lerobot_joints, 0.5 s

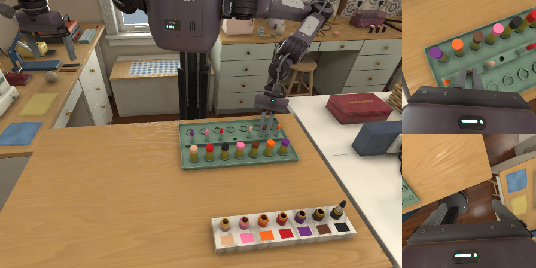R joints -17 140 24 106 -73 45 132, 445 -322 1184, 0 0 -100, 0 -100 0, 110. L joints 111 112 -128 134 -51 -22 -88, 374 355 936, 47 -8 -88, -17 -99 0, 13. Torso joints 771. Base. Camera 1072 242 1500, -74 -13 -66, -18 98 1
{"right_j1.pos": -16.5, "right_j2.pos": 140.2, "right_j3.pos": 24.4, "right_j4.pos": 106.1, "right_j5.pos": -72.6, "right_j6.pos": 45.0, "right_j7.pos": 132.0, "right_grip.pos": 100, "left_j1.pos": 110.5, "left_j2.pos": 112.0, "left_j3.pos": -127.5, "left_j4.pos": 133.9, "left_j5.pos": -51.3, "left_j6.pos": -22.3, "left_j7.pos": -87.7, "left_grip.pos": 12, "t1.pos": 770.8, "forward.pos": 0.0, "left.pos": 0.0, "turn_left.pos": 0.0}

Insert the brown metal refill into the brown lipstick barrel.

{"right_j1.pos": -16.6, "right_j2.pos": 140.3, "right_j3.pos": 24.4, "right_j4.pos": 106.1, "right_j5.pos": -72.6, "right_j6.pos": 45.0, "right_j7.pos": 132.0, "right_grip.pos": 100, "left_j1.pos": 111.7, "left_j2.pos": 111.3, "left_j3.pos": -120.8, "left_j4.pos": 135.5, "left_j5.pos": -58.9, "left_j6.pos": -19.6, "left_j7.pos": -81.5, "left_grip.pos": 0, "t1.pos": 770.9, "forward.pos": 0.1, "left.pos": -0.2, "turn_left.pos": 0.0}
